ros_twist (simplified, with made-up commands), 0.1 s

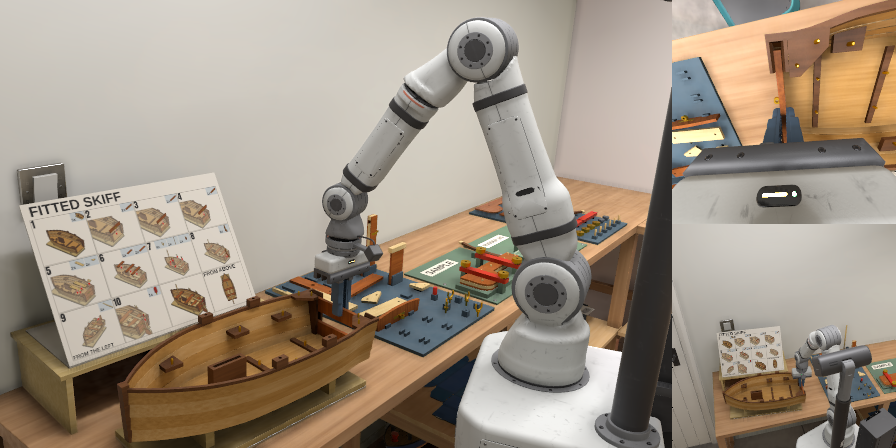R 449 -40 136, 0 1 -100, 41 91 1, 6. Camera 46 1097 698, 33 -89 -30, -93 -36 4

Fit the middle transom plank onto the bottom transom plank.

twist: {linear: {x: -0.003, y: -0.002, z: -0.062}, angular: {x: 0.00, y: 0.00, z: 0.00}}
gripper: {position: 0.000}
